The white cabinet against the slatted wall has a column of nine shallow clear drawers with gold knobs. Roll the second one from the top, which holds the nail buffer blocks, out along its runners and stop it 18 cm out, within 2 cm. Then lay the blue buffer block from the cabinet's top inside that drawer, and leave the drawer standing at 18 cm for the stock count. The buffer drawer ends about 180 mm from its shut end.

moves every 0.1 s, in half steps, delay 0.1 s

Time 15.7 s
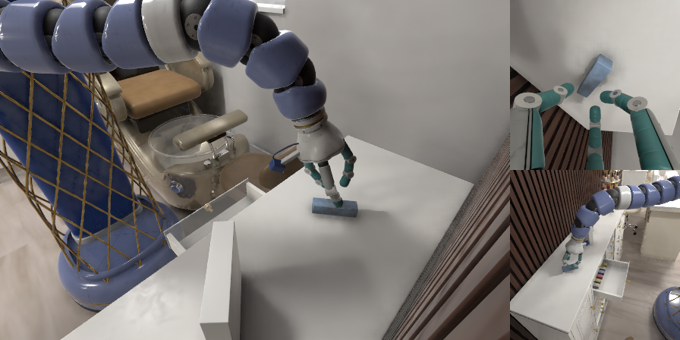C538 R538590353540591493516500599036t500457646i515509646m485509647e443519365

hold
hold
R498516501500502500500
R499530502
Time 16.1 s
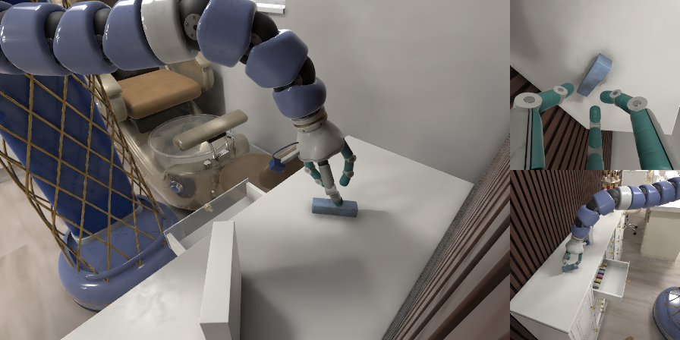C538 R538590353540591493516500599036t500457646i515509646m485509647e443520366

R499544504
R499546502500502500500
R499542504
R499536504
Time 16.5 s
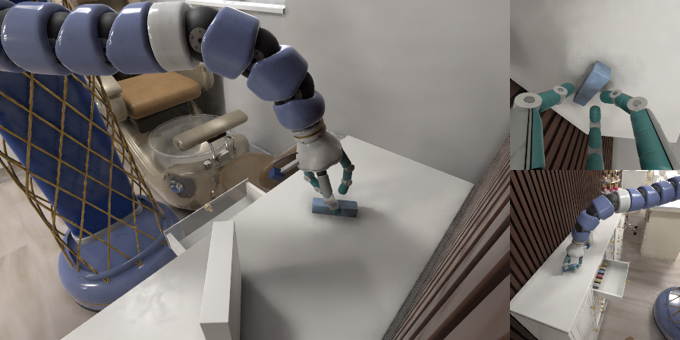C538 R538596353540591493518500598036t500457646i515509646m485509647e444521366

hold
R500510500
hold
hold
